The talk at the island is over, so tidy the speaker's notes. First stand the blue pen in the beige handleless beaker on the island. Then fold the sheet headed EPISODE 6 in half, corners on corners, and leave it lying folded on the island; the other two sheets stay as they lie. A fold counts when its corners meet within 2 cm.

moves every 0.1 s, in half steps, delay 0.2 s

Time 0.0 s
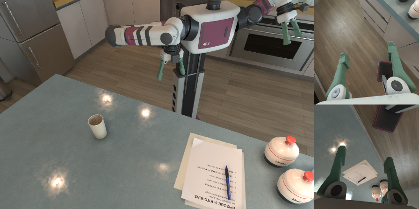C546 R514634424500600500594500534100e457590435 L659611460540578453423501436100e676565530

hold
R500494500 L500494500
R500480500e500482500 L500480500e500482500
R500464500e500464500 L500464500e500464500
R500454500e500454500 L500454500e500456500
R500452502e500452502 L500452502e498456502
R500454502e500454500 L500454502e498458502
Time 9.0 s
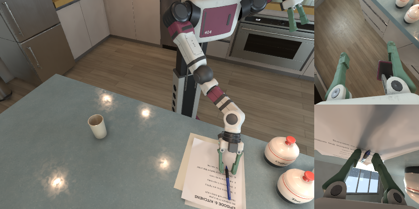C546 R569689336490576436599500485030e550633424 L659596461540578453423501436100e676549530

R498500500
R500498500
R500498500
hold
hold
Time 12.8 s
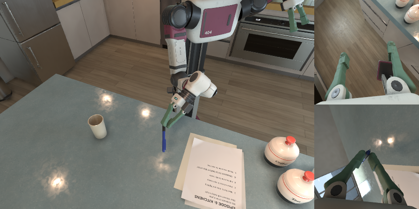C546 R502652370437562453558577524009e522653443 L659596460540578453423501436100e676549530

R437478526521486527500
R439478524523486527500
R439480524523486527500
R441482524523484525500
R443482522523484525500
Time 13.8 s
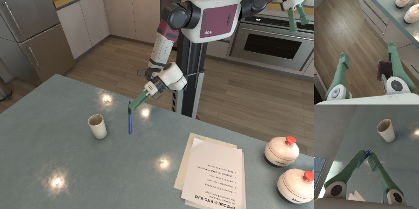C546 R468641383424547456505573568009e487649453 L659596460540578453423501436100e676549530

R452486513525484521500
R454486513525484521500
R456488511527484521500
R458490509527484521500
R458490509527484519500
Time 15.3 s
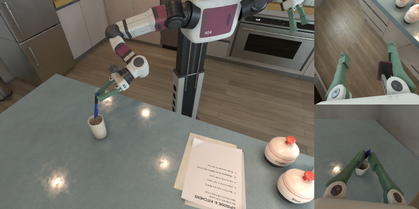C546 R437635391421537451448501585009e447601467 L658596460540578453423501436100e676549530

hold
R500502500
R500520500
R500542500
R496562498
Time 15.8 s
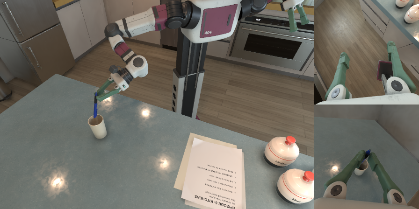C546 R437635391421537451447500585009e449606469 L659596460540578453423501436100e676549530

R494574496
R494574496
R494566496
R494554496
R494546496
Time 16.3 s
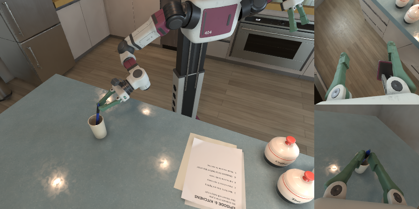C546 R435653390421537452448500585009e461631474 L658596460540578453423501436100e676549530

R494540498
R496532498500498500510
R498522498502500498506
R494522498
hold
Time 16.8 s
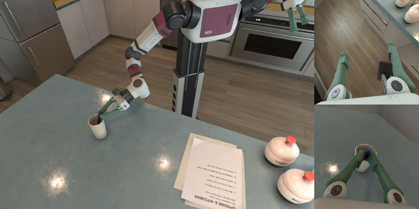C546 R435662389421535450447500585009e466636474 L659596461540578453423501436100e676549530

R488522494
hold
R490522500502500494513
R488522500
R488522498
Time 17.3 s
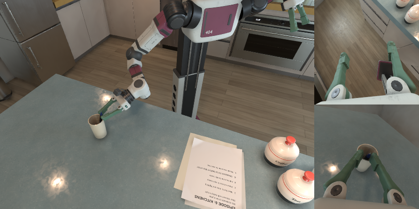C546 R435662389421535451447499585019e466636474 L660596461540578453423501436100e676549530

hold
hold
hold
hold
hold
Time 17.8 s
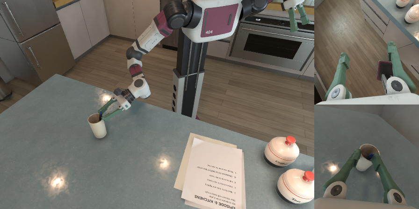C546 R436662389421535450446499584031e466636474 L660597461540578453423500436100e676549530

hold
hold
hold
R498502504500502494500
R512478512
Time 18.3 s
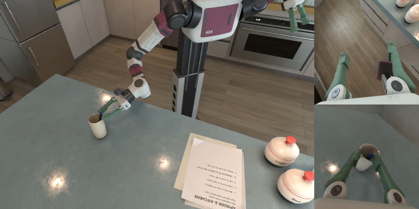C546 R435662389421535450446499584031e466636474 L660596461540578453423500436100e676549530

R531446517500500494500
R555432522500500492500
R582456514500500484500
R602488497499498472500
R606510485499498466500
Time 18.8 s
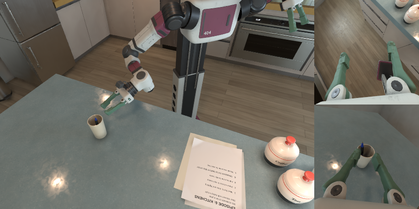C546 R444652393423541451447502585032e465635475 L658596460541578453423501436100e676549530

R601520481501496464500
R599526481501494464500
R602526485499494464500
R604524487497494464500
R604526487497492464500
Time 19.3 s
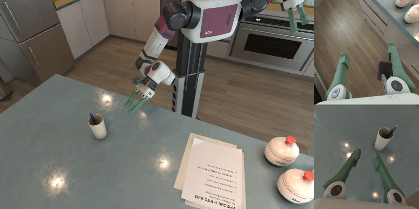C546 R472655390441562448447519583032e487651467 L658596460540578453423501436100e676549530

R602530485497492464500
R602532483495492464497
R600536483495490464500
R598538485495488464500
R598540485493490466500
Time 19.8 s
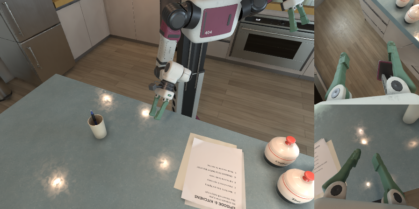C546 R500663386468575442451539578032e511658465 L659596460540578453423501436100e676549530

R598540487493490466500 L500500502
R598540487493488466500
R592540487493490468500
R572534488493492474500
R550524493493494482500
